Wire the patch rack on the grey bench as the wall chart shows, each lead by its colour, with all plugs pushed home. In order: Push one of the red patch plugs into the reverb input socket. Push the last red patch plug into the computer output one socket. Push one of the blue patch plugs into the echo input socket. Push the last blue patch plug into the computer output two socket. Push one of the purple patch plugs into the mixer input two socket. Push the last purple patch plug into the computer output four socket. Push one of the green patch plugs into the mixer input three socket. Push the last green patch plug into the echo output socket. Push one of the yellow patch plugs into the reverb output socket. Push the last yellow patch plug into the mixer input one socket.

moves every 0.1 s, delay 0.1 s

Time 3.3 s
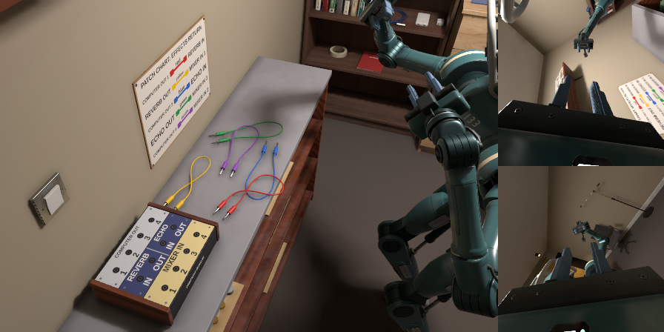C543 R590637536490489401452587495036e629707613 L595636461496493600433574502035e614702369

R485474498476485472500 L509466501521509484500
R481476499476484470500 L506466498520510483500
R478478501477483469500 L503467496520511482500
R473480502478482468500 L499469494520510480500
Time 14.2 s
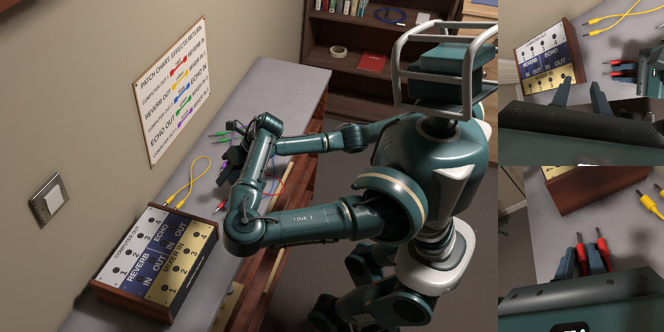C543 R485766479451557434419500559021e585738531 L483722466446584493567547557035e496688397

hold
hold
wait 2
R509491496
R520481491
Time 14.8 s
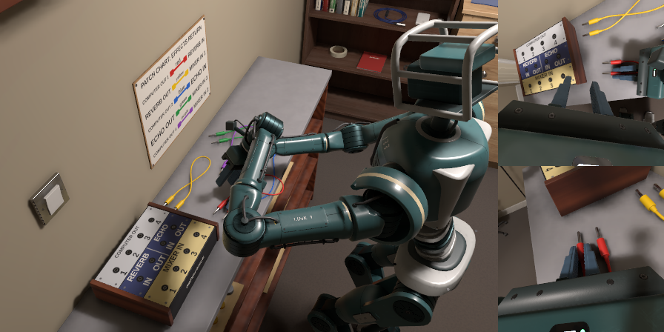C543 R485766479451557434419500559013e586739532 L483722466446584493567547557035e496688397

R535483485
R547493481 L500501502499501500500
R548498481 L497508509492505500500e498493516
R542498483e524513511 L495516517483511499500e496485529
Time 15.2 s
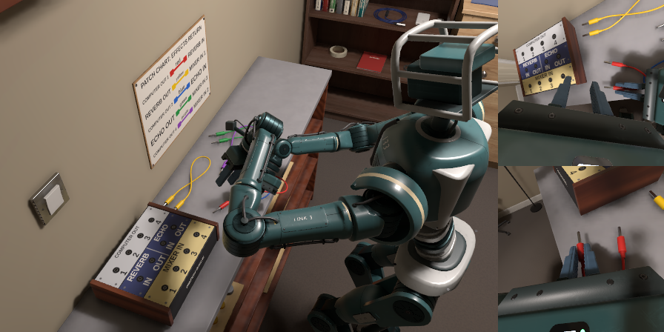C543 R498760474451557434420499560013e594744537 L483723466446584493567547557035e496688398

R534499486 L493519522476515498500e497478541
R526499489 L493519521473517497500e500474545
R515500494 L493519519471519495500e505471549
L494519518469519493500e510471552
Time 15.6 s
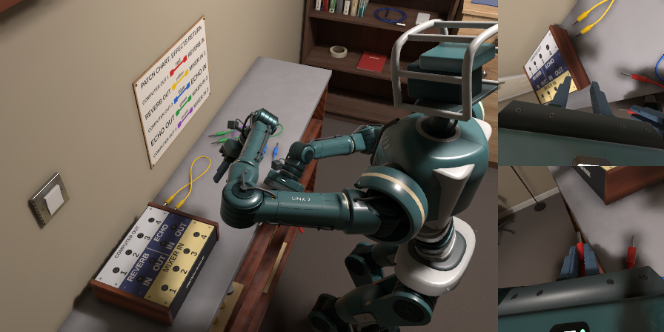C543 R513760468451557434420500560013e603748541 L480730474446581477577558525035e495680414

L494519517469518491500e511485552
L495520515469517489500e510504548
L496523513469517487500e510516545
L497524511470516486500e512519542
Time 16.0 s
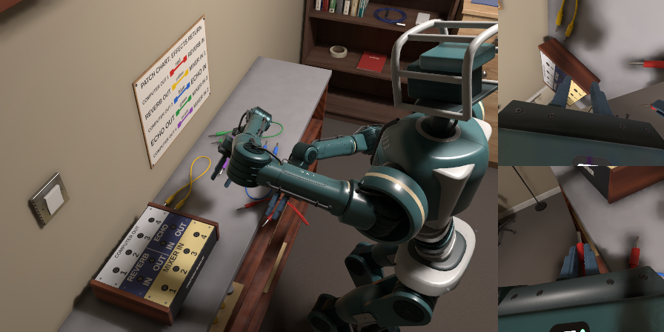C543 R515760467451557434419500559013e603749541 L478739481447573456585547477035e500674436

L498527507472514485500
L499528503476512486500
L500528500482509489500
L500524500488506493500
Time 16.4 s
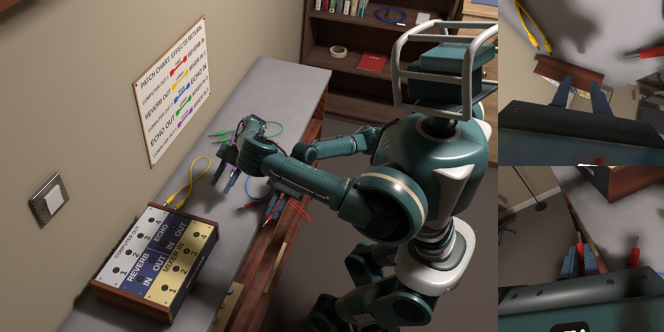C543 R515760467451557434419500559013e603749541 L477750485451561438583512446035e505684451

L500515500494503496500
hold
hold
hold
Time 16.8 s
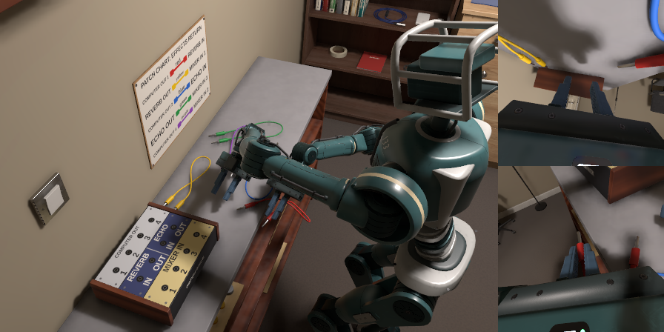C543 R515760467451557434419500559013e603749541 L477757485452557434581500441035e507690455

hold
hold
hold
hold
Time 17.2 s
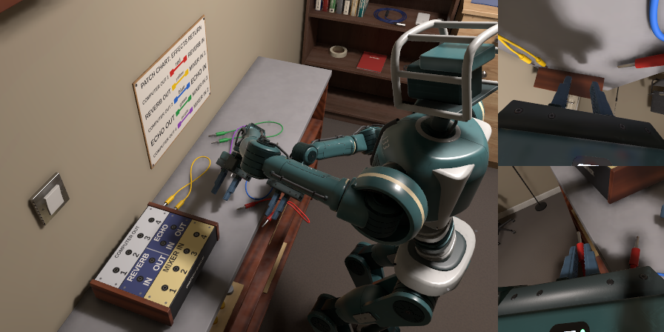C543 R515760467451557434419500559013e603749541 L477757485452558434581500441035e507689455

R514500506 L513495499
R529500513 L527490499
R541499518 L538486500e503483503
R544499519 L541487499e507478508
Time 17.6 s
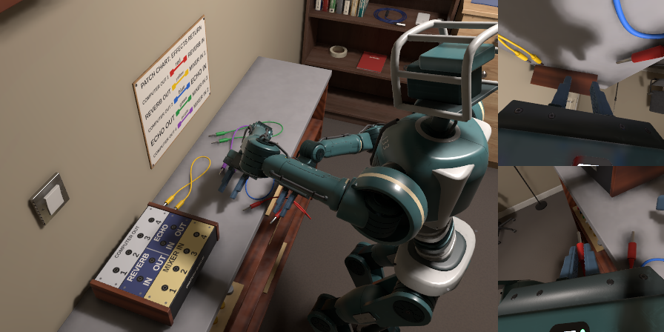C543 R523760471451557434420500559013e609750544 L484754484451558434580500441035e506688454

R542500518 L537494499e508485510
R536500515 L530503499e509492512
R529500512 L517512499e508498511
R523500509 L506517500
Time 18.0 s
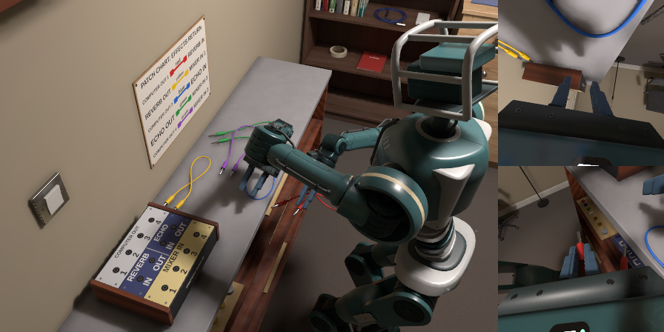C543 R540759478451557434420500559013e626751552 L498753484451557434580501440035e510681458

R512500505 L501513500
R504500502
hold
L500500500
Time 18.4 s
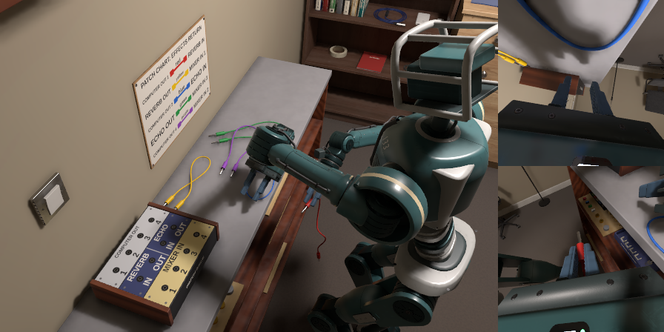C543 R545759480451557434419500559013e632750555 L499757484451557434581500441035e511683460

hold
hold
hold
hold
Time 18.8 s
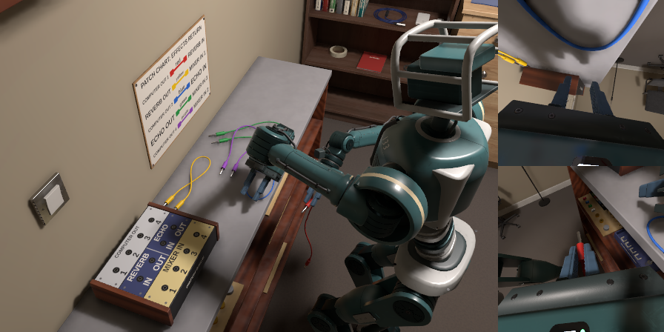C543 R545759480451557434419500559013e632750555 L499757484451557434581500441035e511683460

hold
hold
hold
hold
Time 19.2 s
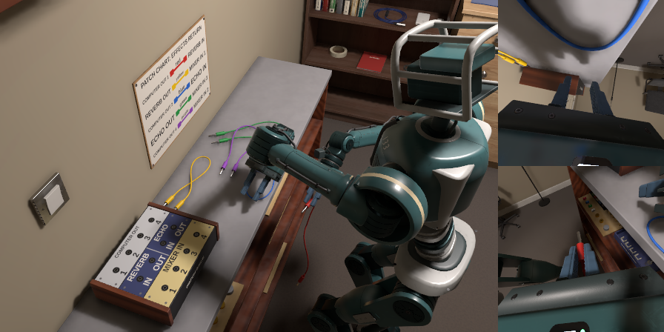C543 R545759480451557434419500559013e632750555 L499757484451557434581500441035e511683460

hold
hold
hold
hold
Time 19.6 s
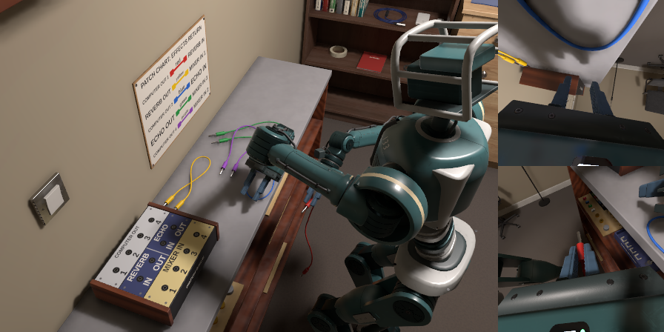C543 R545759480451557434419500559013e632750555 L499757484451557434581500441035e511683460

hold
hold
hold
hold
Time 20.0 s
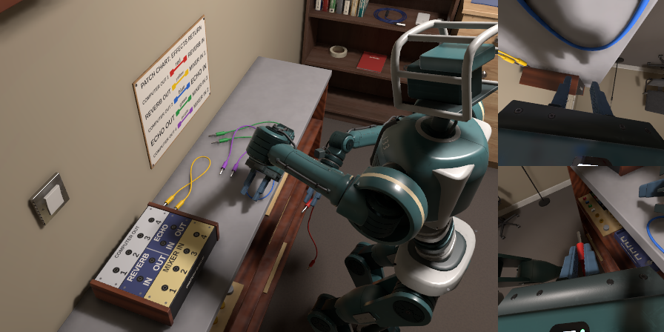C543 R545759480451557434419500559013e632750555 L499757484451557434581500441035e511683460

hold
hold
hold
hold
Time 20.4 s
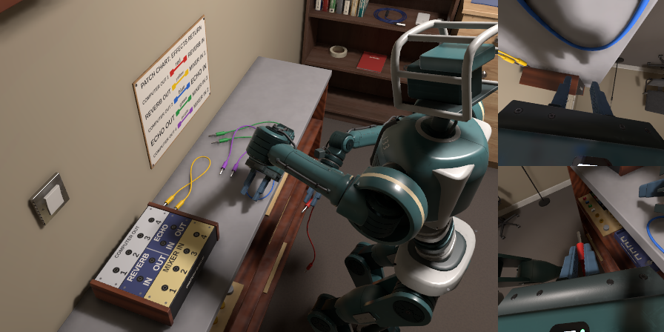C543 R545759480451557434419500559013e632750555 L499757484451557434581500441035e511683460

hold
hold
hold
hold
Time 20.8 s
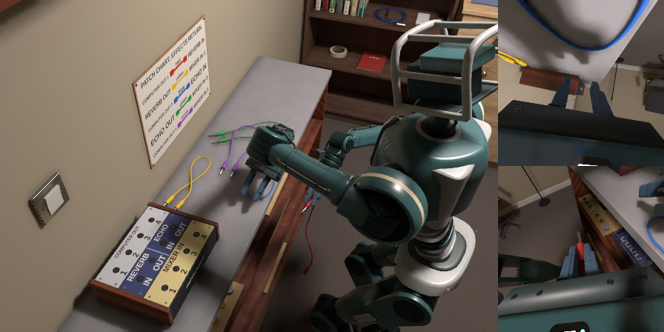C543 R545759480451557434419500559013e632750555 L499757484451557434581500441035e511683460

hold
hold
hold
hold
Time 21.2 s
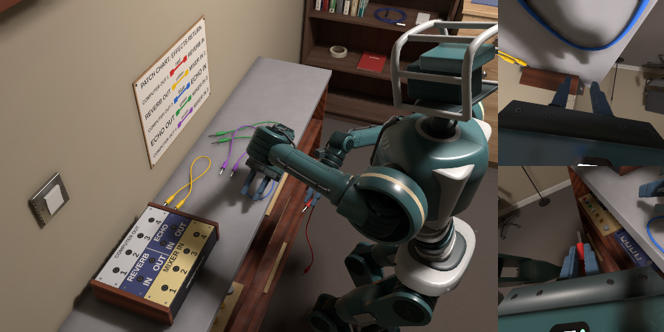C543 R545759480451557434419500559013e632750555 L499757484451557434581500441035e511683460

hold
hold
hold
hold
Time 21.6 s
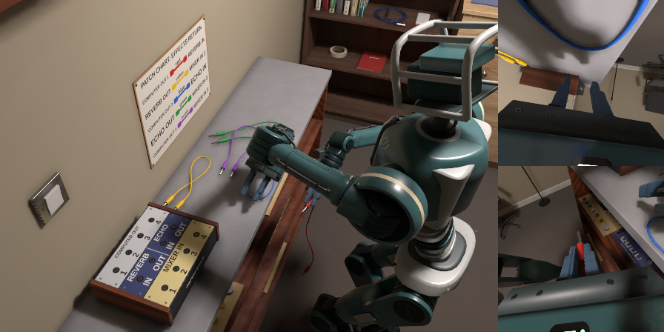C543 R545759480451557434419500559013e632750555 L499757484451557434581500441035e511683460

hold
hold
R500483501 L500484500
R500465501 L500468498
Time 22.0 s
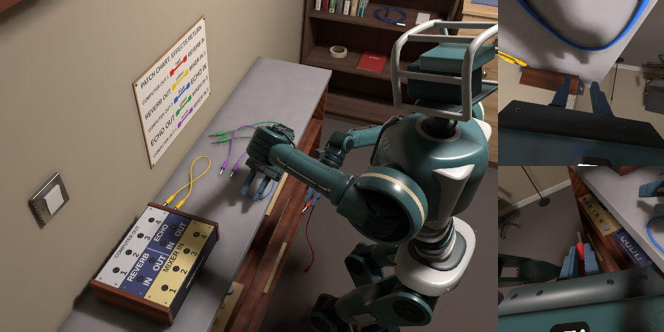C543 R545759480451557434419500559013e632750555 L499756484451557434581500441035e511683460

R501450501499498500500e479484511 L499457491e499464486
R502442501497496501500e475480513 L497455480e499456480
R502436501495495502500e473479512 L494461466e494460468
R502433501494494502500 L493472453e489470457
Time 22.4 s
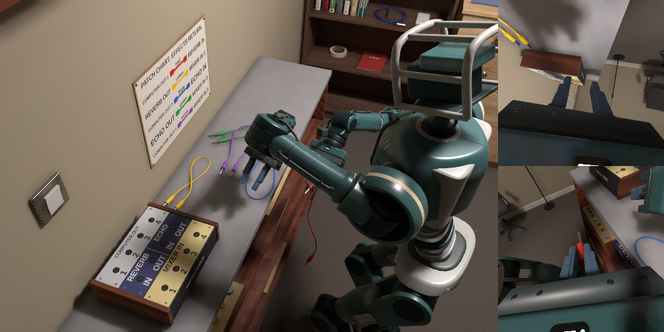C543 R545733481453554430417501556013e621742560 L498737475451558435580501440035e509665450

R502432502494494503500 L491482445
R502432502493493503500 L491489443
R501432503493493503500 L491493442
R501432503493493503500 L491494442e496490448
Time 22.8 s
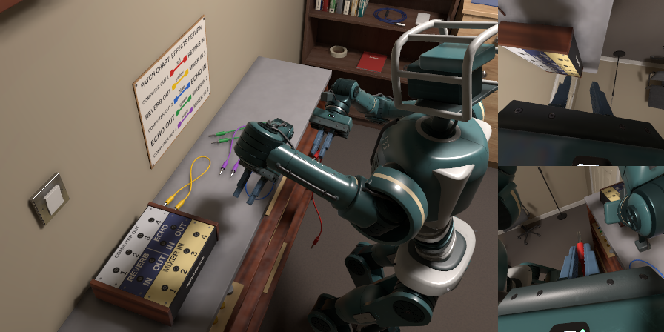C543 R546707481458546422412502548013e612733563 L495731455451558435580501440035e505659433

R500432504493493504500 L491494443e499492445
R500432506492493504500 L492493445499500500500
R499432507492494503500 L492494451
R498432507493494503500 L494496459e505506452
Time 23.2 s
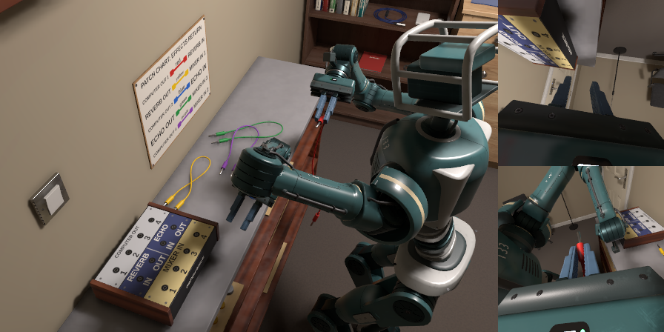C543 R547678484465536413408502539013e600720564 L491728431451558435580500440035e503655409

R497433509493494504500 L495496467499499500500e505509460
R496433510494495504500 L496497475
R495435510495496502500 L497498486
R495438509495497502500
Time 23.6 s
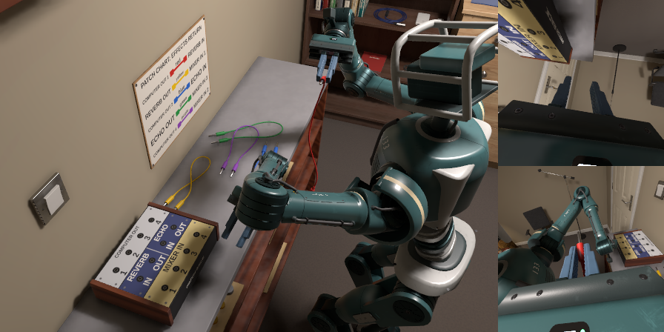C543 R545645488472526408404501530013e588698561 L489727418452558434580500441035e506659389

R495447508
R496457507
R496465506
R497473504
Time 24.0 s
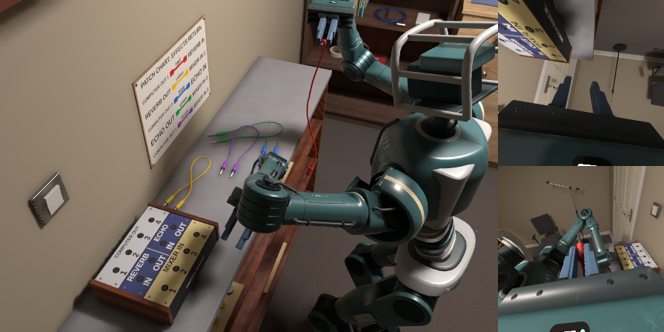C543 R544627491473523407404501528013e585685559 L489727418452557434581500441035e506659389

R498485502
hold
hold
hold
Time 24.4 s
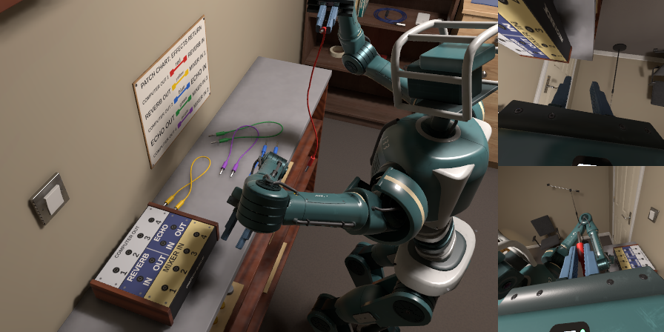C543 R543622491472523407404500528013e585679557 L489727418452557434581500441035e506659390

hold
hold
hold
hold
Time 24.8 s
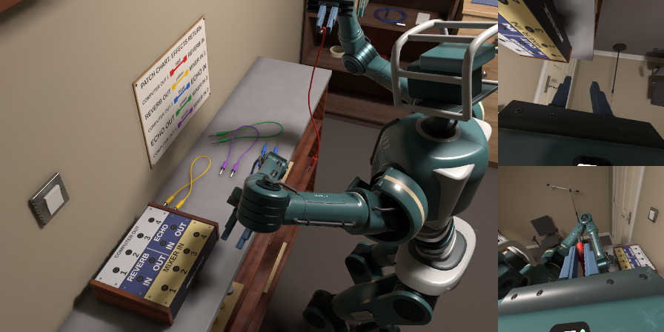C543 R543622491472523407404501529013e585679557 L489727418452557434581500441035e506659390

hold
B503504500
B508510500
B515518500
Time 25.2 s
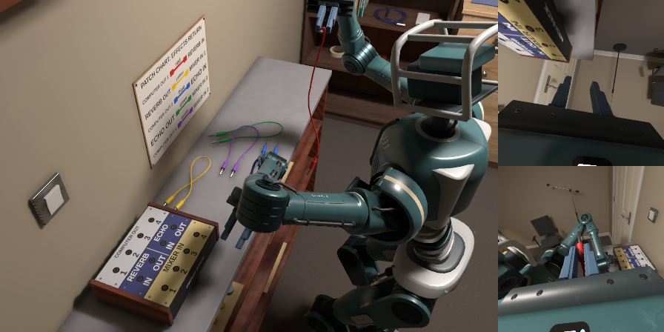C543 R543622491472522407404500529013e584679557 L488727418451557434581500441035e505659389

R497501499500499500500 B520525501
B524530501
B526532501
B526532500
